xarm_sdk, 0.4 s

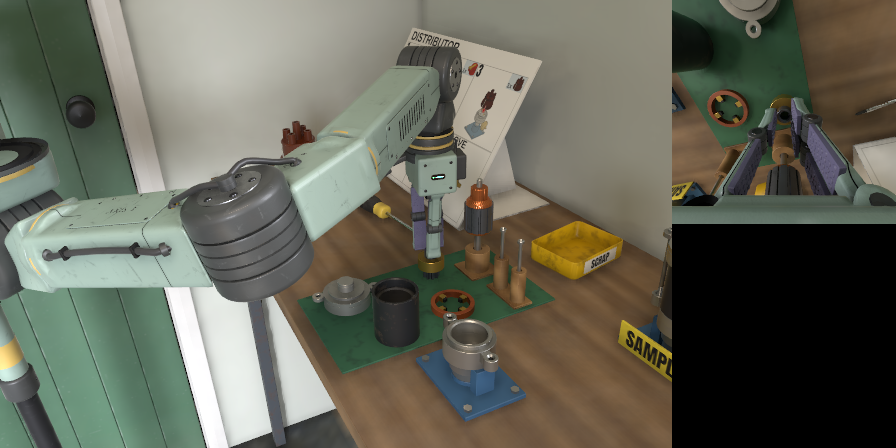R 756 -8 63, 0 0 -100, 15 99 0, 17. Base. Camera 457 -702 497, 20 86 -47, 96 -27 -9
arm.set_servo_cartesian([755.5, -8.5, 62.8, -180.0, -0.2, 171.1])
arm.set_gripper_position(119)
base.move(0.0, 0.0, 0.0)

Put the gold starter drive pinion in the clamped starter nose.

arm.set_servo_cartesian([750.6, -30.4, 107.3, -179.9, -0.1, 171.1])
arm.set_gripper_position(2)
